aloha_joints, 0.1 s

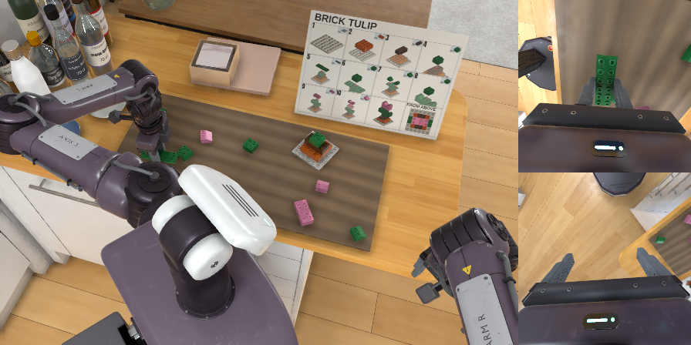R joints -23 146 46 118 -66 45 163, 407 -175 323, 0 0 -100, 0 100 0, 110. L joints 78 122 -99 112 -70 -1 34, 189 558 66, 0 0 -100, 71 70 0, 31. Torso joints 831. Base. Camera -20 -232 1176, 30 45 -84, 83 -56 0
[1.354, 2.137, -1.721, 1.961, -1.217, -0.021, 0.588, 0.28, -0.409, 2.551, 0.795, 2.065, -1.152, 0.793, 2.840, 1.00, 0.831, 0.000, 0.000, 0.000]

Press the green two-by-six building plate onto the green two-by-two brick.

[1.321, 1.982, -1.625, 1.976, -1.270, -0.018, 0.916, 0.18, -0.405, 2.551, 0.796, 2.064, -1.155, 0.797, 2.837, 1.00, 0.829, 0.000, 0.000, 0.000]
